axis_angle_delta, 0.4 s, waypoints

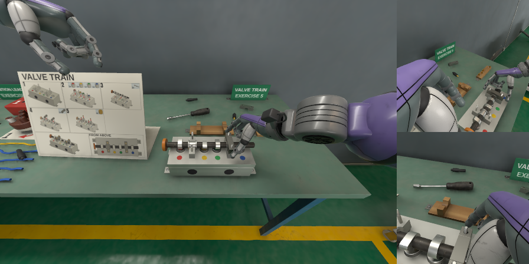R 478 -103 110, 0 50 -87, 100 -1 0, 61, tips 14 -5 124, 15 99 125, 6 43 74, -10 40 66. L 461 224 341, -41 -49 -77, -77 64 0, 25, tips 15 -19 125, 15 -75 125, 6 -43 74, -10 -40 66. Base. Head 0 42. Camera 188 0 413, 74 0 -67, 0 -100 0

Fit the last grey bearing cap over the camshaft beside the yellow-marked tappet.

right position: 1.0 -1.5 2.5; gripper: 6.5; thumb: 0.1 -0.3 0.0; index: 0.0 0.2 0.0; middle: 0.0 0.0 0.0; ring: 0.0 0.0 -0.1
left position: 0.1 -0.1 0.0; rotation: -0.88 -0.03 -0.47 0.3; gripper: 2.5; thumb: 0.0 0.0 0.0; index: 0.0 0.0 0.0; middle: 0.0 0.0 0.0; ring: 0.0 0.0 0.0
base: 0.1 0.0 0.0
head: -0.7 -0.9
